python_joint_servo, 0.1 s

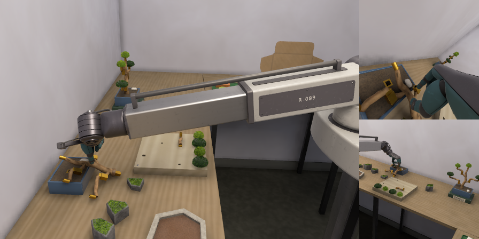R joints 2 80 299 -49 -75 84, 851 -171 61, -4 -20 -98, 24 -95 19, 11, tips 15 26 122, 15 69 123, 7 36 86, -9 31 78, -18 32 70. Torso joints 704. Base. Camera 687 753 622, -13 -90 -42, -99 13 3
arm.servo_j([0.037, 1.395, 0.299, -0.855, -1.308, 1.461])
arm.gripper.move(0.011)
arm.move_thumb(0.015, 0.026, 0.122)
arm.move_index(0.015, 0.069, 0.123)
arm.move_middle(0.007, 0.036, 0.086)
arm.move_ring(-0.009, 0.031, 0.078)
arm.move_little(-0.018, 0.032, 0.070)
torso.move(0.704)
base.move(0.000, 0.000, 0.000)

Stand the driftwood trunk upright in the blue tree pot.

arm.servo_j([0.041, 1.392, 0.300, -0.846, -1.294, 1.448])
arm.move_middle(0.007, 0.036, 0.087)
arm.move_little(-0.018, 0.032, 0.071)
